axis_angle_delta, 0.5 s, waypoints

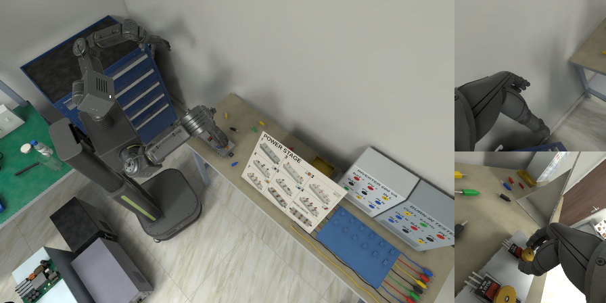R 467 -180 68, 0 0 -100, 29 -96 0, 34, tips 13 16 104, 18 62 105, 3 63 105, -11 63 102, -23 65 92. L 448 332 312, 0 0 -100, -100 0 0, 81, tips 13 10 103, 18 -89 104, 3 -90 105, -11 -90 102, -24 -88 86. Base. Camera 173 -792 1211, 22 42 -88, 82 -56 -7

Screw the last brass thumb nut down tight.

right position: -0.2 0.0 0.0; rotation: 0.00 0.01 1.00 65.2; gripper: 3.4; thumb: 0.0 0.0 0.0; index: 0.0 0.0 0.0; middle: 0.0 0.0 0.0; ring: 0.0 0.0 0.0; little: 0.0 0.0 0.0
left position: 0.0 0.0 0.0
base: 0.0 0.0 0.0
